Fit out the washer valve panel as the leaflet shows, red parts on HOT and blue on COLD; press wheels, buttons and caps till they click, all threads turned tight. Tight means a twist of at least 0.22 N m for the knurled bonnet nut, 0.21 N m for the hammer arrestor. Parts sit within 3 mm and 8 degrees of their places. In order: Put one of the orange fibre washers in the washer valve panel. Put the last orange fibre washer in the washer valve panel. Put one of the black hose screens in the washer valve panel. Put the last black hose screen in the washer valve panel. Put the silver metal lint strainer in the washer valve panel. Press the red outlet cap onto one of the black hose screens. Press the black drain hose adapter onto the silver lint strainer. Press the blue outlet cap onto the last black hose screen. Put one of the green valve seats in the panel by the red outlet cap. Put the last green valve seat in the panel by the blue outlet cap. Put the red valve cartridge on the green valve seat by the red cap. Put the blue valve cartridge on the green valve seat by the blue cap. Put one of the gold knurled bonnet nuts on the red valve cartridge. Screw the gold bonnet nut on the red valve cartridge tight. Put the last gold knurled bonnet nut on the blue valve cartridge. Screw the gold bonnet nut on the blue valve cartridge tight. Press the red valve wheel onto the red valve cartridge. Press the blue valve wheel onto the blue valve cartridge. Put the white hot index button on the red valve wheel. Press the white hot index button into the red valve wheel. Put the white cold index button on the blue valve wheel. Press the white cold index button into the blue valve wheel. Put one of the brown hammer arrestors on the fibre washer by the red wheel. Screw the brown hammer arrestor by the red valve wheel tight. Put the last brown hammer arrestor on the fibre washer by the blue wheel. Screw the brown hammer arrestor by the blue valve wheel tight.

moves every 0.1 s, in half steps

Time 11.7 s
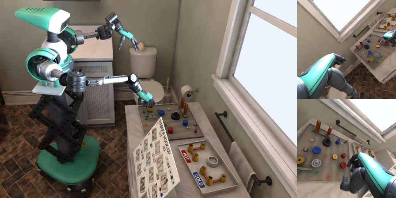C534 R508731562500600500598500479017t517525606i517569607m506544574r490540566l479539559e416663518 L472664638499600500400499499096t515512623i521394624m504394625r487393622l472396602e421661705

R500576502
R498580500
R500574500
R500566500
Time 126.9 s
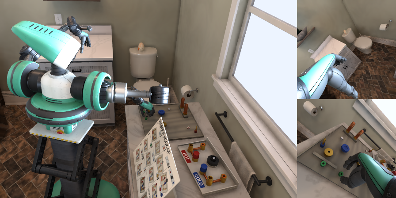C534 R510761582500600500598500520028t515526625i523568626m506568625r490540566l479539560e524673512 L401664631500600499480499402096t515512623i521394624m504394625r487393622l472396602e325661596

R498526498t500505499i500497499m500499499r500500499l500500499
R500520498t500509498i500495499m500497499r500500497l500500498
R500510500t500501500i500499500m500499500r499500500l501500500
R500502500r500500501
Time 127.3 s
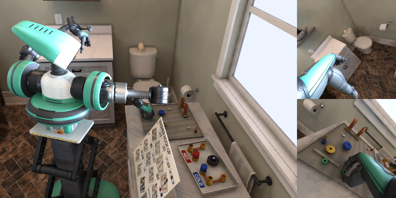C534 R510766582500600500598500520018t515532623i523564625m506566624r490540565l479539559e523675514 L401664631500600499480499402096t515512623i521394624m504394625r487393622l472396602e325661596

Rl500500501
Rt500501500i500497500m500498500
Rt500505500i500495500m500496500
Ri500494500m500496500
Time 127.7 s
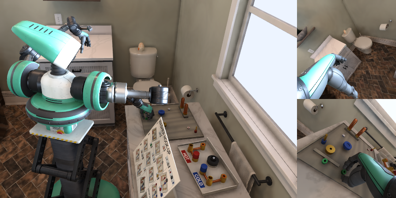C534 R510766582500600500598500520017t515531624i523562626m506564625r490540566l478539560e523675514 L401664631500600499480499402096t515512623i521394624m504394625r487393622l472396602e325661596

Rt500504500i500495500m500496500
Rt500499500i500498500m500496500
Rt500499500i500500499m500496500
Rm500496500
